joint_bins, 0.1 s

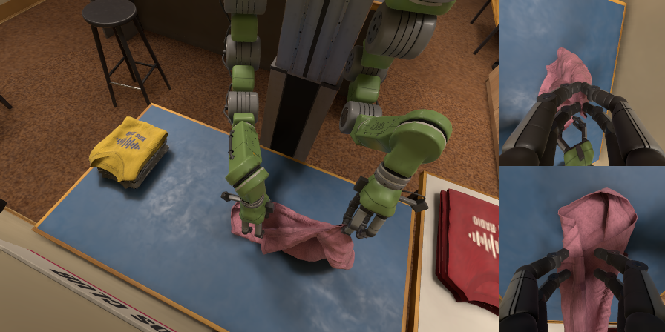R joints -26 10 37 66 137 141 -31, 503 57 899, -2 20 -98, -99 -11 0, 37, tips 18 -26 147, 18 26 146, -18 26 146, -18 -26 146. L joints 14 -28 81 85 124 152 -74, 485 275 1060, 41 0 -91, 91 0 41, 0, tips 18 3 147, 18 -6 149, -18 -7 148, -18 8 148. Torso joints 723. Base. Camera 763 94 1615, -51 -17 -85, -40 91 6

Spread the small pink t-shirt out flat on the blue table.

128 129 123 131 139 122 135 80 128 128 128 128 128 128 128 128 128 128 128 128 128 128 128 128 128 128 128 0 128 128 128 128 128 128 128 128 128 128 128 128 128 128 128 128
